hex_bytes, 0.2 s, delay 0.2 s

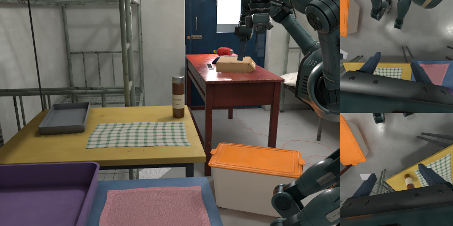R 289 178 1359, -14 99 3, -29 -1 -96, 110. L 294 130 1110, 5 100 3, -18 4 -98, 79. Base. Camera 444, 0 29 96, 100 2 0

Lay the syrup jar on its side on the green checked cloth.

6F782797E7CA6487BE0007F6835911897896642BA3800800800
